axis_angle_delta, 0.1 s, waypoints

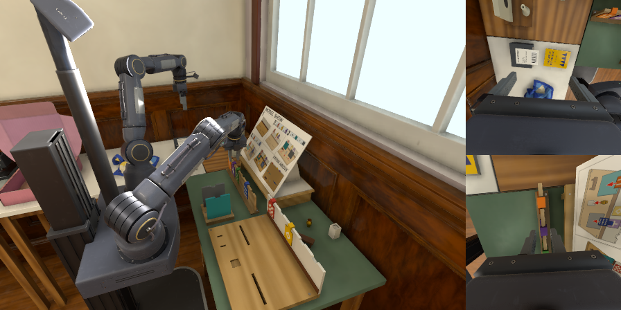R 498 247 109, 0 14 -99, 100 0 0, 29. L 312 560 322, 0 0 -100, 0 -100 0, 110. Base. Camera 190 -758 719, 25 83 -49, 95 -31 -3

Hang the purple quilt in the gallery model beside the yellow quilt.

right position: 0.1 0.1 -0.2; rotation: 0.80 -0.60 -0.04 0.3
left position: 0.0 0.0 0.0; rotation: 0.60 -0.79 -0.13 0.1
base: 0.0 0.0 0.0
